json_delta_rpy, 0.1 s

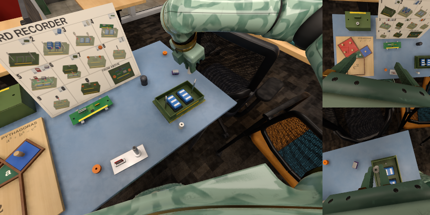R 530 -214 137, 14 -37 -92, -93 -36 0, 17. L 368 330 363, 34 5 -94, 14 -99 0, 110. Base. Camera 173 -16 468, 53 -13 -84, -23 -97 0

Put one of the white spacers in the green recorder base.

{"right": {"position": {"x": -5.9, "y": -4.5, "z": -1.7}, "grip": 0.07}}
